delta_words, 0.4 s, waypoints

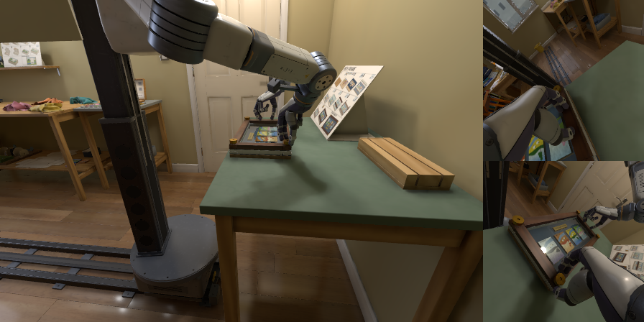R 138 213 657, 0 100 0, -24 0 97, 34, tips 15 22 125, 24 71 126, 6 72 125, -10 40 66, -21 39 60. L 107 218 1008, 1 100 0, 99 -1 -15, 37, tips 15 -20 125, 24 -72 125, 7 -72 125, -10 -40 66, -21 -39 60. Base. Camera 1078, -1 40 92, 100 3 0

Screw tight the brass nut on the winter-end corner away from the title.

R right 2 down 3 ccw 32 open 1t500501500i500500500m500500500r500500499l500499500 L down 14 away 1 tipleft 1 open 1t498501500i500497500m500503501r500500500l500500500 B500500500
